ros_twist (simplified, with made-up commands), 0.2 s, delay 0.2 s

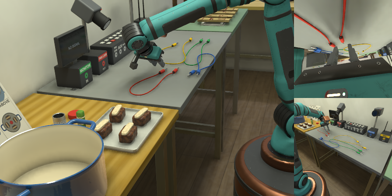R 510 382 912, 14 -69 -71, 98 19 0, 31. Camera -570 1464 1439, 67 -62 -41, -70 -71 -6

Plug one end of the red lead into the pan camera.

twist: {linear: {x: 0.005, y: -0.033, z: -0.071}, angular: {x: 0.00, y: 0.00, z: 0.00}}
gripper: {position: 0.031}
